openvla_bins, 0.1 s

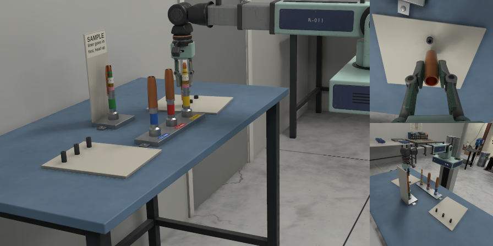R -1 -138 2015, 5 95 29, -98 -1 20, 26. Camera 1388, -5 -95 -29

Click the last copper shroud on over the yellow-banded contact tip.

127 113 119 127 116 125 2
